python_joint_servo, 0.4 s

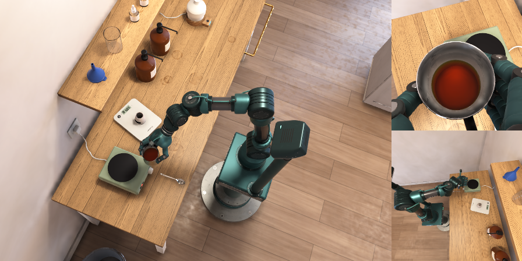R joints -18 7 103 -35 37 64, 479 317 258, 26 56 -79, 95 -31 8, 66, tips 0 -44 144, 35 31 146, 12 39 147, -12 41 147, -35 36 147. Camera 194 789 1797, 8 -39 -92, -93 -37 7
arm.servo_j([-0.314, 0.123, 1.798, -0.603, 0.638, 1.113])
arm.gripper.move(0.066)
arm.move_thumb(0.000, -0.044, 0.144)
arm.move_index(0.035, 0.031, 0.146)
arm.move_middle(0.012, 0.039, 0.147)
arm.move_ring(-0.012, 0.041, 0.147)
arm.move_little(-0.035, 0.036, 0.147)

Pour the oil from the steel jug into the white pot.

arm.servo_j([-0.247, 0.069, 1.850, -0.372, 0.618, 1.104])
arm.gripper.move(0.051)
arm.move_thumb(0.000, -0.011, 0.137)
arm.move_index(0.035, 0.024, 0.145)
arm.move_middle(0.012, 0.020, 0.144)
arm.move_ring(-0.012, 0.019, 0.144)
arm.move_little(-0.035, 0.022, 0.145)
